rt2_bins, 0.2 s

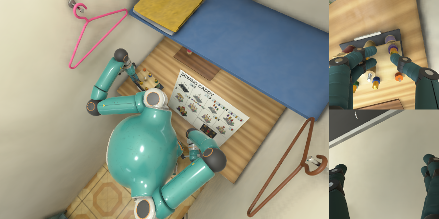R 267 -114 108, 17 -99 -1, 35 7 -93, 126, tips 0 -75 146, 12 74 147, -12 74 147. L -162 456 126, 1 1 -100, -51 86 1, 23, tips 0 19 145, 12 -20 147, -12 -21 146. Base. Camera 210 -31 1073, -15 28 -95, 99 11 -13

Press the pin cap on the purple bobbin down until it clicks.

0 128 128 128 128 128 128 0 128 128 128 128 128 128 128 128 128 129 126 138 128 128 128 176 128 130 128 128 128 128 128 128 128 128 128 128
